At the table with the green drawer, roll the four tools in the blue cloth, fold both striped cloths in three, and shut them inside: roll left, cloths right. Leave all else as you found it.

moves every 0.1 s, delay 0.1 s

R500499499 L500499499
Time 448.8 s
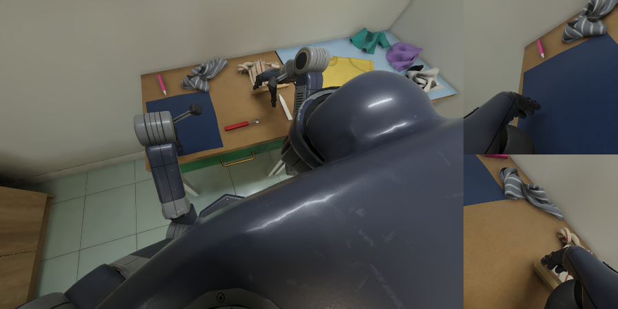C567 R534621373500600500442500582096t515488623i521606624m504606625r487607622l472604602e557622298 L447618322500600500558500418096t515512623i521394624m504394625r487393622l472396602e469620244 E465566

R500497499 L500497499
R500492499e500492500 L500492499e500492500
R499484499e499485499 L500485499e499485499
R499478498e500480500 L500479498e500480500
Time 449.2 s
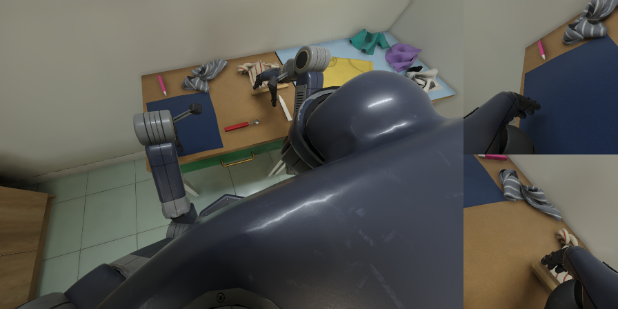C567 R534622370500600500442500582096t515488623i521606624m504606625r487607622l472604602e558623295 L448618319500600500558500419096t515512623i521394624m504394625r487393622l472396602e470622241 E465566

R500474498e502478503 L499475498e502478503
R500475499e502478503 L500475499e501478503
R500479499e500479501 L500479499e500479501
R500479499e500480500 L499479499e500480500
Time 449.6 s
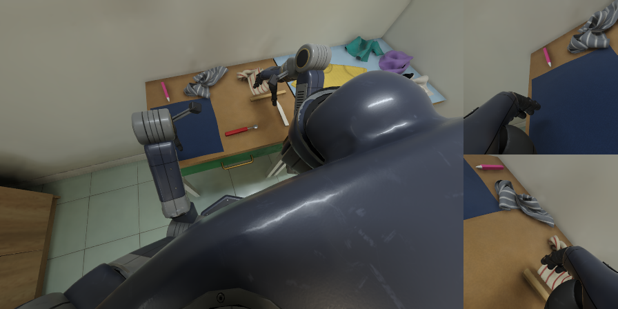C567 R537623370500600500442500582096t515488623i521606624m504606625r487607622l472604602e562625296 L451620319500600500558500418096t515512623i521394624m504394625r487393622l472396602e473623242 E465566

R500479499e500480500 L499479499e500480500
R500479499e500480500 L500479499e500480500
R500479499e500480500 L500480498e500480499
R500479498e500480500 L500480498e500480500
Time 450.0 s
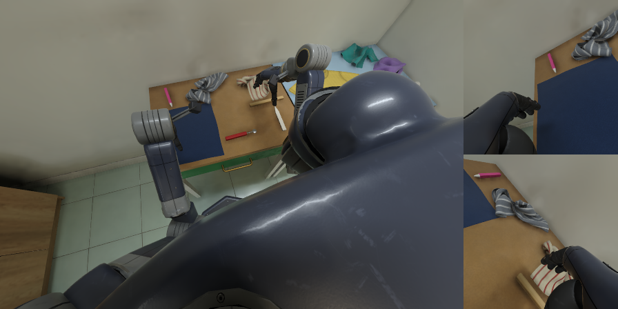C567 R534618368500600500443500582096t515488623i521606624m504606625r487607622l472604602e557621294 L447615318500600500557500418096t515512623i521394624m504394625r487393622l472396602e469620242 E465566

R500480498e500480499 L500481499e500480500
R499484499e498481497 L500484499e499481497
R499491499e497487496 L500491499e498487496
hold
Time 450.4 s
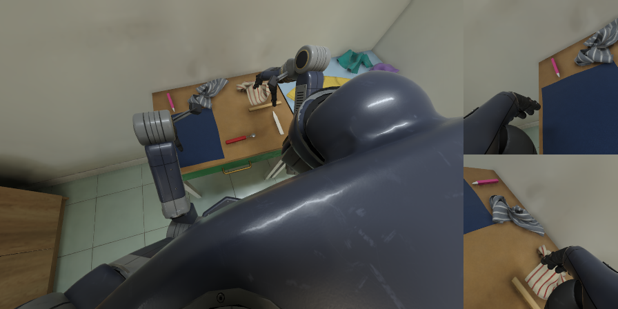C567 R536622369500600500442500582096t515488623i521606624m504606625r487607622l472604602e560624295 L449619318500600500558500418096t515512623i521394624m504394625r487393622l472396602e471622241 E465566

hold
hold
hold
hold
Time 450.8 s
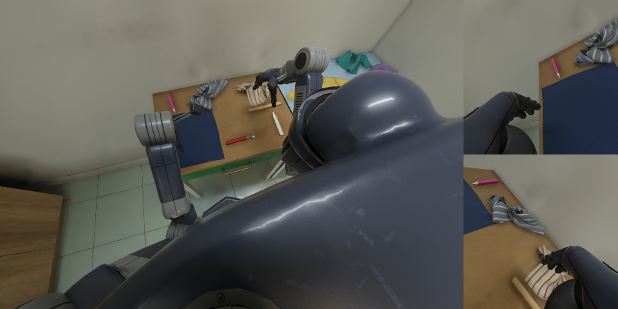C567 R536624369500600500442500582096t515488623i521606624m504606625r487607622l472604602e559624294 L449621318500600500558500418096t515512623i521394624m504394625r487393622l472396602e471622240 E465566

B500500496
B500500484
B500500467
B500500452
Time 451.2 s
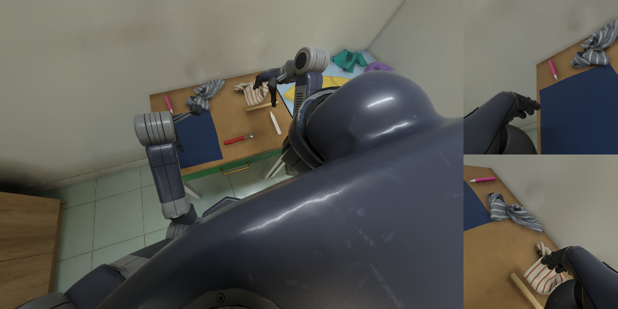C567 R538623369500600500444500583096t515488623i521606624m504606625r487607622l472604602e559624294 L450620319500600500556500417096t515512623i521394624m504394625r487393622l472396602e471622241 E465566

B500500442
B500500437
B500500437
B500500442
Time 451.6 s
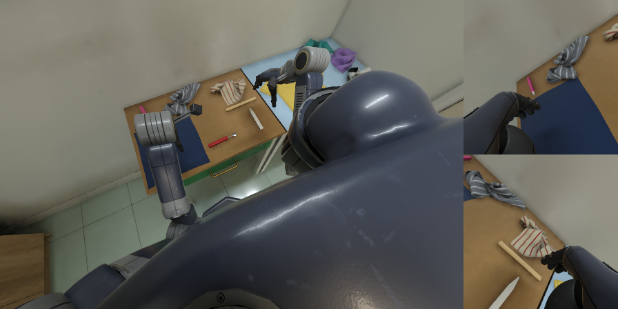C566 R538618372500600500444500583096t515488623i521606624m504606625r487607622l472604602e558619297 L450615323500600500556500417096t515512623i521394624m504394625r487393622l472396602e470617244 E465566

B500500453
B500500467
B500500484
hold
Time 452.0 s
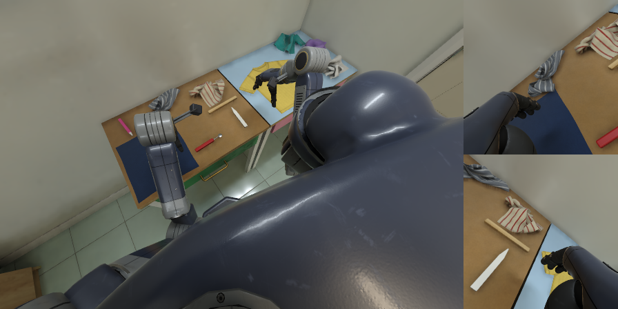C567 R541621367500600500445500583096t515488623i521606624m504606625r487607622l472604602e562622292 L453618319500600500555500417096t515512623i521394624m504394625r487393622l472396602e472620240 E465566

hold
B500500500 E504499
E524492
E555481
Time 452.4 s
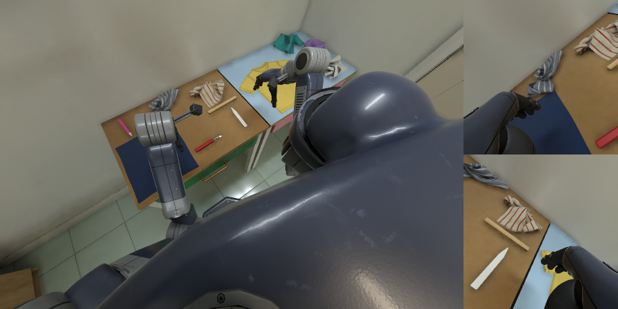C567 R541621367500600500445500583096t515488623i521606624m504606625r487607622l472604602e562622291 L453619319500600500555500417096t515512623i521394624m504394625r487393622l472396602e473620240 E465566

E586470
E604464
E604464
E584471
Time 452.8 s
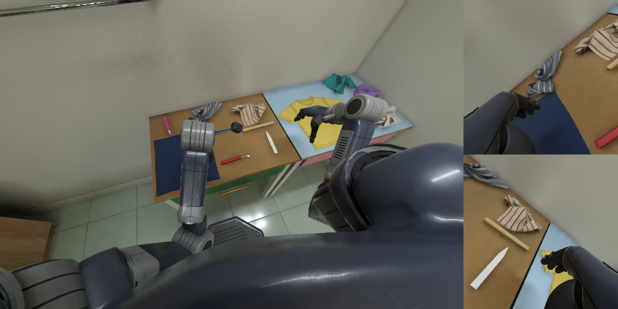C561 R572625353500600500471500596096t515488623i521606624m504606625r487607622l472604602e571625274 L474622332500600500529500404096t515512623i521394624m504394625r487393622l472396602e470623252 E483560

E552483
hold
hold
hold
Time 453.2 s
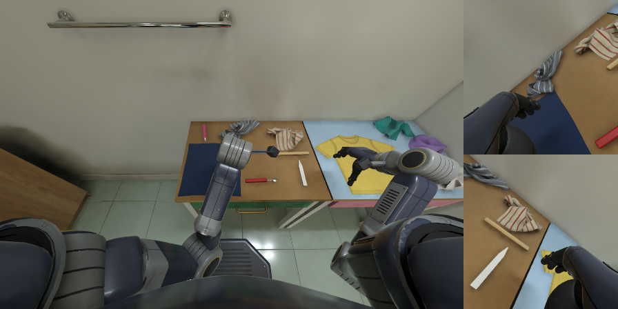C555 R607627325500600500500500600096t515488623i521606624m504606625r487607622l472604602e584627250 L508624333500600500500500400096t515512623i521394624m504394625r487393622l472396602e481625257 E500555

hold
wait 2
B501501500
B510505500
B523513499
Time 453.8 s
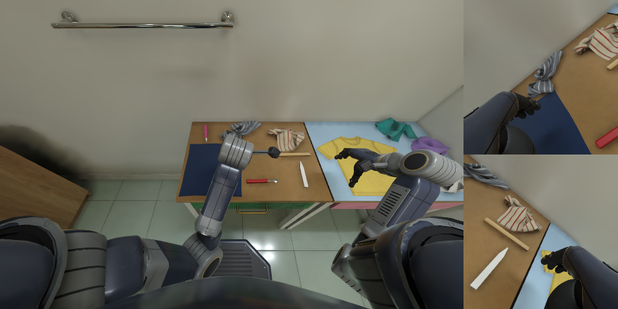C554 R608627324500600500501500600096t515488623i521606624m504606625r487607622l472604602e584627249 L508624333500600500500500400096t515512623i521394624m504394625r487393622l472396602e481626257 E500554

B533519499
B536521500
B531517500
B519510500
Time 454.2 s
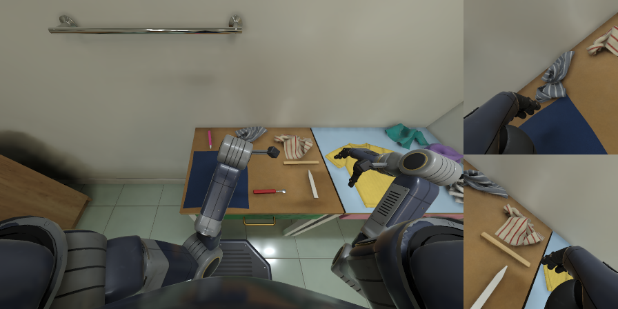C555 R606625322500600500500500600096t515488623i521606624m504606625r487607622l472604602e582626247 L506623331500600500500500400096t515512623i521394624m504394625r487393622l472396602e479624255 E500554

hold
hold
hold
hold
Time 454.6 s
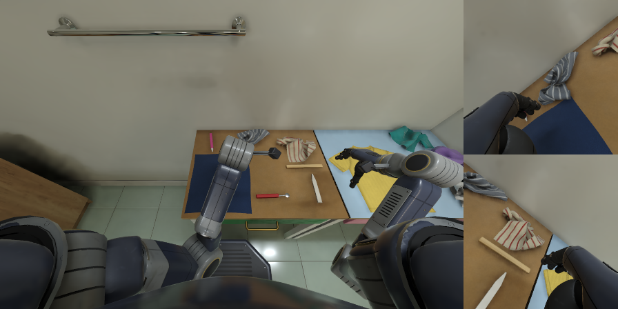C555 R609629316500600500501500600096t515488623i521606624m504606625r487607622l472604602e584630242 L509626325500600500499500400096t515512623i521394624m504394625r487393622l472396602e481628250 E500554

hold
hold
hold
hold
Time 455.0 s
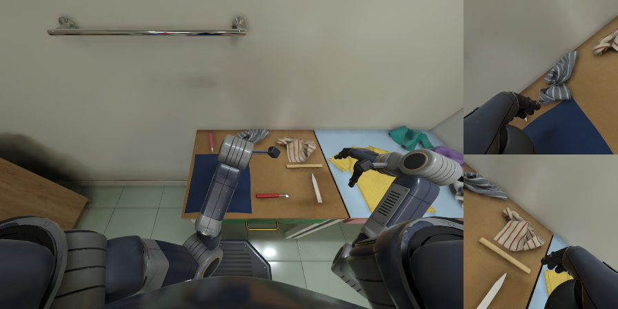C555 R608629317500600499500501600096t515488623i521606624m504606625r487607622l472604602e584630242 L508626326500600500500500400096t515512623i521394624m504394625r487393622l472396602e481628250 E500554

hold
hold
Rm500499500
Ri498500500m500485500r500492501l500499501
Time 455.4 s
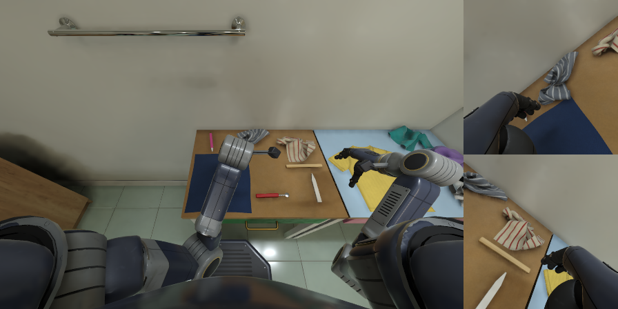C555 R608629317500600500501500600096t515488623i521606624m504606625r487607622l472604602e584630243 L509626326500600500499500400096t515512623i521394624m504394625r487393622l472396602e481628251 E500554

Ri496500500m500453485r500462496l502480507
Ri495500500m501445465r502437471l505448498
Rm502459453r502447450l507438471
Ri498500500m502483465r502475452l505460452
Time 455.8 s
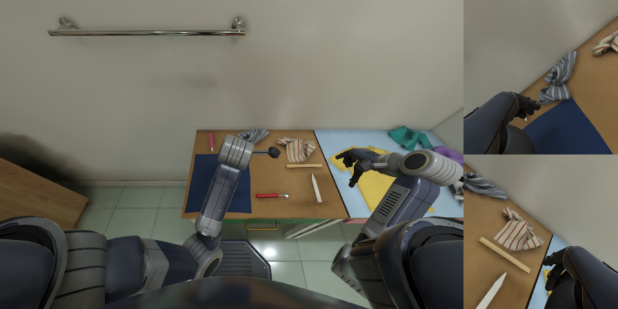C555 R608629317500600500501500600076t515488623i517605624m505553600r488552605l475564607e584630243 L509626326500600500499500400096t515512623i521394624m504394625r487393622l472396602e481628250 E500554

Rr501496474l502487464
Rl500500483
Rr500500498
R499500499500499500500t500508501i500492501r500500498l500501497 L497500500500501500500
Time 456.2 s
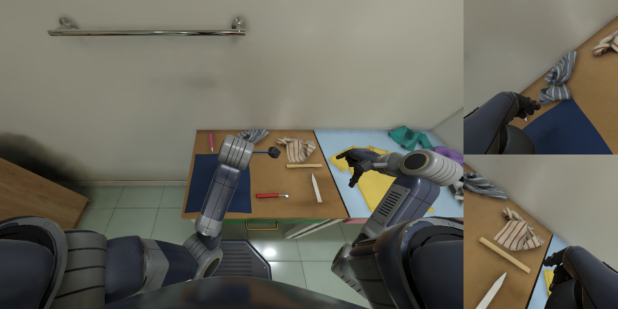C555 R608629317500600500501500600072t515488623i515605624m506543575r490540568l478538562e584630243 L509626326500600500499500400096t515512623i521394624m504394625r487393622l472396602e481628250 E500554

R498500499500497500500t500512501i500489501 L494500502500503500500
R498502499500494500500t500513501i500488501 L489500505501505501500
R497504499500490500500t500511497i500487491 L483501508501508502500
R496505498500487500500t500511491i500486486 L478502510501511502500
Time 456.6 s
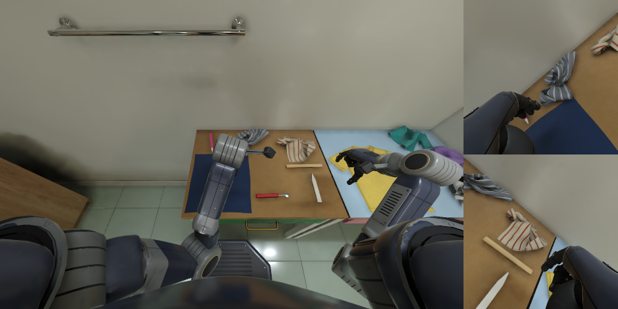C555 R608630317500600500493500600052t515501624i515592625m506543575r490540566l478539560e584630243 L505626328499600500493500400096t515512623i521394624m504394625r487393622l472396602e480628251 E500554

R495505498500486500500t501513483i501488484 L476502511501512502500
R495506499501485500500i501490491 L476502511502513502500
R496506499501485500500t501511491i501491496 L476502511502513502500
R496506498500486500500t499502500i500500499m500500499 L475503511501512502500
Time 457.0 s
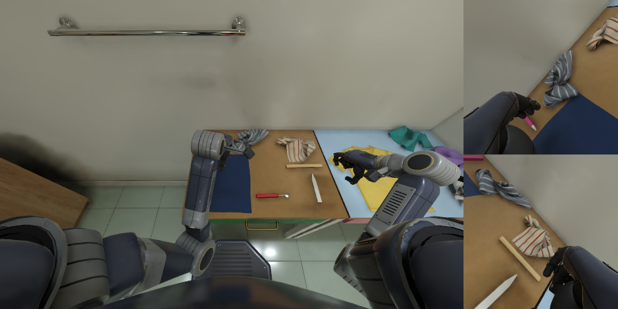C555 R606633317500600500471500596028t517515608i516575608m506543575r490540566l478539560e585629242 L495628334495600503474502403096t515512623i521394624m504394625r487393622l472396602e476630253 E500554

R496505498500486500500t500512496i501491496m500500497r500501498l501500498 L475503512501512502500
R496505499500485500500t500503499i500498500m500500499r500501500l501500500 L476502512501513502500
R496506499500485500500m500500501r500500501 L476502512502513502500
R496506498500486500500t500501499i500497500m500500501r500500501 L475502512502512502500
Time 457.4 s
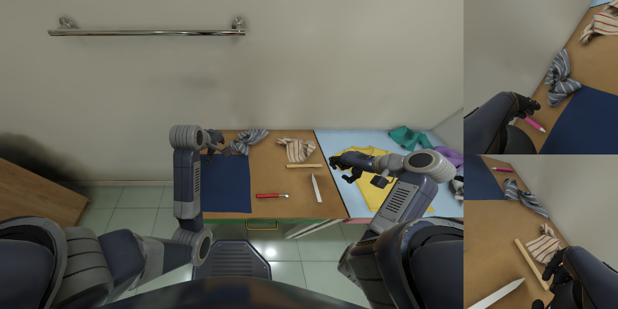C555 R605636317500600500450500587017t517524606i517569607m506543573r490541565l479539559e588628243 L484629340493600505456502410096t515512623i521394624m504394625r487393622l472396602e473630258 E500554

R496506498500486500500t501500500i500501500m500500501 L475502511501512502500
R495506499500485500500t501500500 L475502511501513503500
R495506499500485500500t500499501 L476503511501513503500
R496505499500486500500 L476503512501512502500e498494517
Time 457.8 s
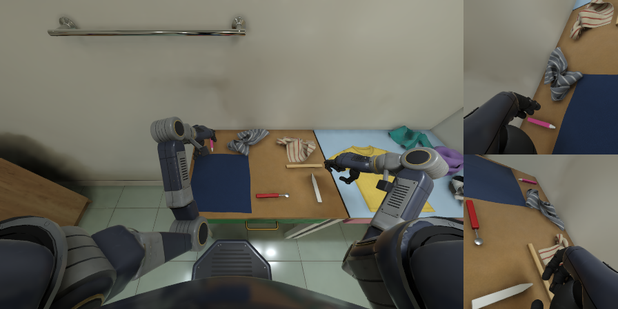C555 R603639317500600500432500573018t517524606i517570607m506543574r490540566l479539560e590627244 L474630345490599509439501421096t515512623i521394624m504394625r487393622l472396602e471628264 E500554

R496505498500486500500 L476502512502512502500e498493518
R496506498500485500500 L479503512502513502500
R496506498500485500500e511493501 L483505514501513502500
R495506499500486500500e514491498 L490506517501512502500
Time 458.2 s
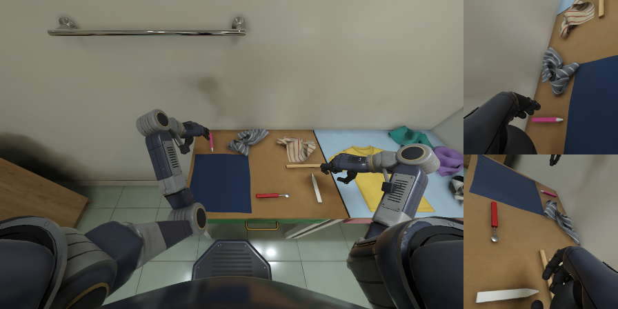C555 R602642316500600500417500556018t517524607i517570607m506543574r490540566l479539560e593625245 L464632351489599513425500434096t515512623i521394624m504394625r487393622l472396602e470625272 E500554

R496506499500486500500e515490498 L497507520502512501500
R496506498500486500500e515490499 L501508522503513501500
R496505498501486500500e515489500 L502509522503513501500
R496505499501485500500e515488501 L502510522502512501500
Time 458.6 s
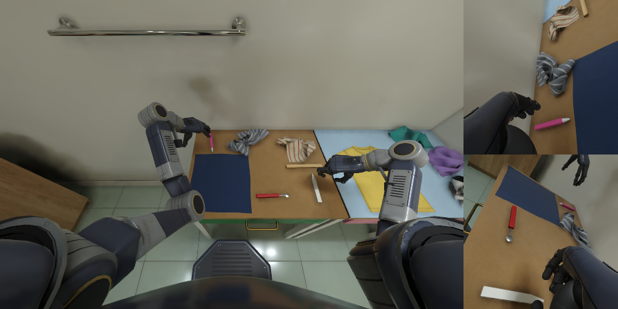C555 R600645316500600500407500536018t517524607i517570607m506543574r490540566l479539560e599621244 L463635361490598517413500451096t515512623i521394624m504394625r487393622l472396602e468621280 E500554

R496506499500485500500e515487503 L503509522502512500500
R496507498500486500500e514487503 L503509522502512500500
R496508498500487500500e513488503 L502509522502512501500
R497512498500490500500e510490502 L502509521503512501500
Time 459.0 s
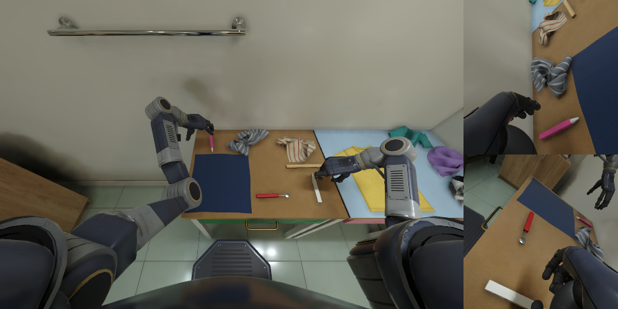C555 R599648316500600500401500515018t517524607i517570607m506543574r490540566l479539560e606615245 L465640372493598521405500468096t515512623i521394624m504394625r487393622l472396602e465616288 E500554

R497518499500493500500e505494501 L503508520503512500500
R498519499e500499501 L502506517502510500500
R499515499500499500500 L501504511501507500500
R499509499 L500502505501503500500
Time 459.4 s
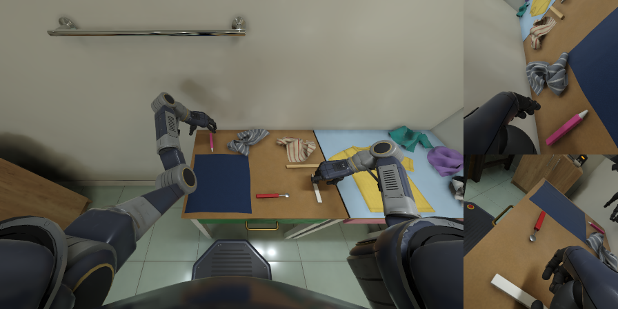C555 R598656315500600500400500506018t517524607i517570607m506543574r490540566l479539560e608613245 L466644380496597525401500484096t515512623i521394624m504394625r487393622l472396602e461609295 E500554

R499503499 L499500500501501500500
hold
hold
hold
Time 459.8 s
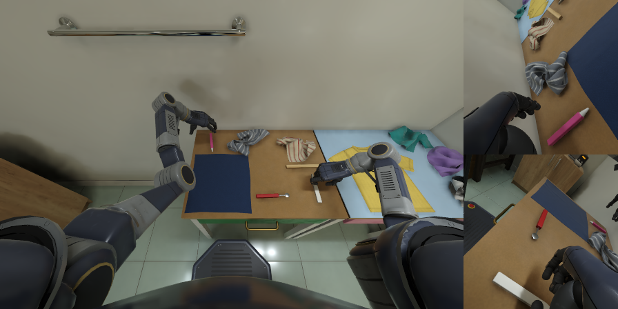C555 R598658315500600500400500505018t517524607i517570607m506543574r490540566l479539560e607614245 L467644381497597525401500486096t515512623i521394624m504394625r487393622l472396602e460608297 E500554

hold
hold
R498498499
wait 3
R499503499
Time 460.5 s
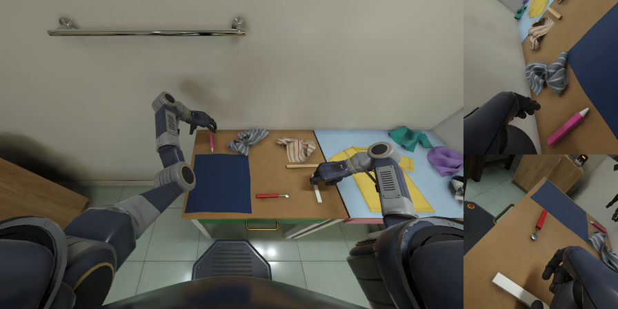C555 R598658315500600500400500506018t517524607i517570607m506543574r490540566l479539560e607614245 L467644381497597525401500486096t515512623i521394624m504394625r487393622l472396602e460608297 E500554

R499507499
R499510499
R499512499
R498513499501499500500
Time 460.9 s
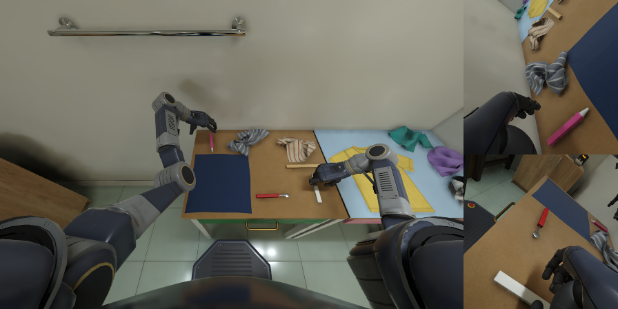C555 R598661315500600499400500506018t517524607i517570607m506543574r490540566l479539560e607614245 L467644381497597525401500486096t515512623i521394624m504394625r487393622l472396602e460608297 E500554

R498514499
R499513499
R499510499500500500500
R499508499
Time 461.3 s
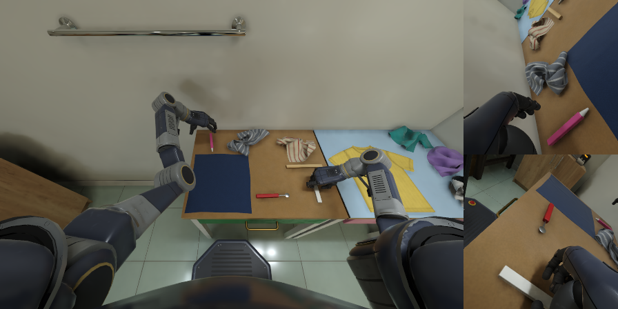C555 R598667315500600500400500505018t517524607i517570607m506543574r490540566l479539560e605616245 L467644381497597525401500486096t515512623i521394624m504394625r487393622l472396602e460608296 E500554

R499506499
R499504499
R499502499
hold
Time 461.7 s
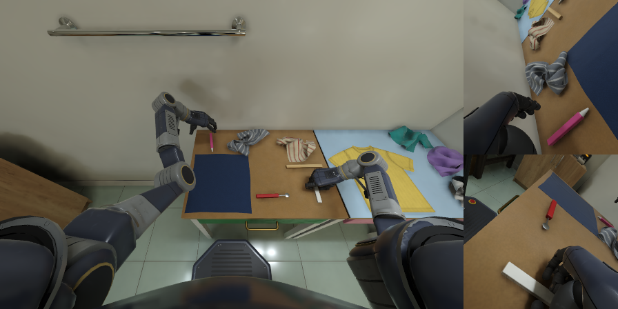C555 R598670315500600500400500505018t517524607i517570607m506543574r490540566l479539560e604617245 L467644381497597525401500486096t515512623i521394624m504394625r487393622l472396602e460608296 E500554

hold
Rt500504500i500496501
Rt500505500
Ri501495500
Rt501502500i501494500
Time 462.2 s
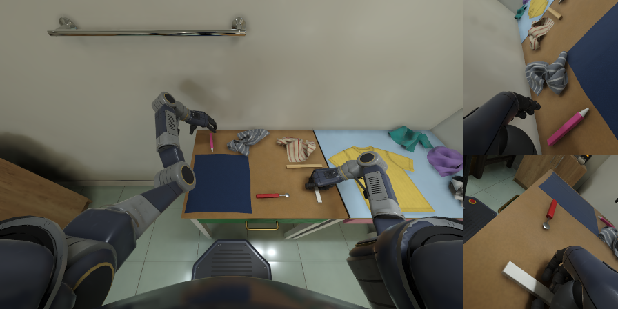C555 R598671315500600500400500505015t517525607i517569608m506543574r490540566l479539560e604617245 L467644381497597525401500486096t515512623i521394624m504394625r487393622l472396602e460608296 E500554

Rt501501500i501494500
Rt500502500i500495500
Rt500503500i501494500
Rt500503500i501494500
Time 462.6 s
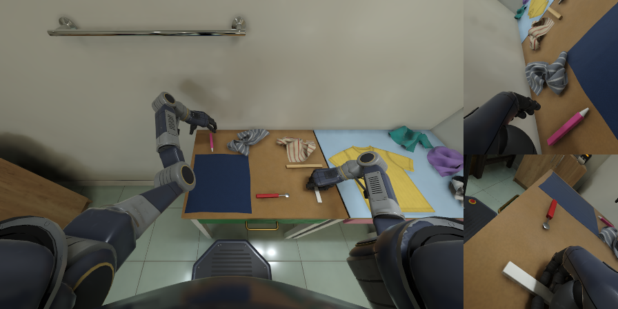C555 R598671315500600500400500505008t518529607i518561608m506543574r490540566l479539560e604617245 L467644381497597525401500486096t515512623i521394624m504394625r487393622l472396602e460608296 E500554

Rt500500499i500498499m500500499
R500500499t500503498i500497497m500500497r500500497l500500498
hold
Rt501505498i501495498m500500497r500500497l501500497
